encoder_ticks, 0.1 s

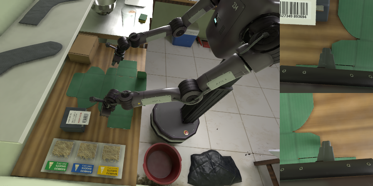R joints 31 1 -20 50 -6 -58 28, 659 -134 27, 37 -2 -93, -6 -100 0, 0. L joints 35 10 -7 43 -20 -52 18, 680 262 27, 38 -2 -93, -5 -100 0, 0. Torso joints 878. Base. Camera 527 607 824, -8 -53 -85, -100 -1 10
2399,2060,1819,2620,1982,1384,2364,0,2445,2157,1964,2533,1824,1453,2258,0,878,0,0,2048

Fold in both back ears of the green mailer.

2410,2052,1810,2580,1992,1411,2364,0,2455,2151,1953,2495,1840,1480,2248,0,878,0,0,2048
